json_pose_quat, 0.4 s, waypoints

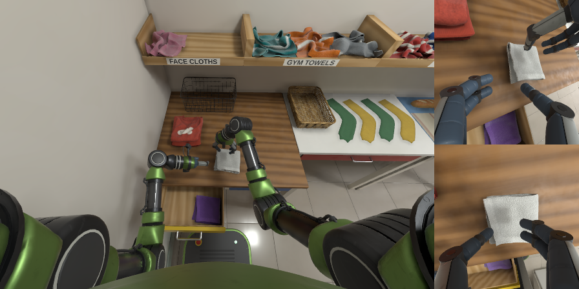R 559 -42 872, 3 -6 -100, -10 -99 6, 44, tips 0 -31 145, 12 30 146, -12 30 146. L 481 80 887, 43 -45 -78, -33 -88 33, 46, tips 0 32 145, 12 -31 147, -12 -31 146. Base. Head 0 57. Camera 103 0 1639, 54 0 -84, 0 -100 0
{"right": {"position": [0.559, -0.042, 0.872], "rotation": [0.029, 0.998, -0.052, 0.018], "gripper": 0.044, "thumb": [0.000, -0.031, 0.145], "index": [0.012, 0.030, 0.146], "middle": [-0.012, 0.030, 0.146]}, "left": {"position": [0.481, 0.080, 0.887], "rotation": [0.210, 0.936, -0.121, 0.255], "gripper": 0.046, "thumb": [0.000, 0.032, 0.145], "index": [0.012, -0.031, 0.147], "middle": [-0.012, -0.031, 0.146]}, "base": [0.000, 0.000, 0.000], "head": [0.000, 0.999]}

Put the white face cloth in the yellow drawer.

{"right": {"position": [0.542, -0.110, 0.861], "rotation": [-0.207, 0.977, -0.040, 0.043]}, "left": {"gripper": 0.045, "middle": [-0.012, -0.032, 0.146]}, "head": [0.000, 0.998]}
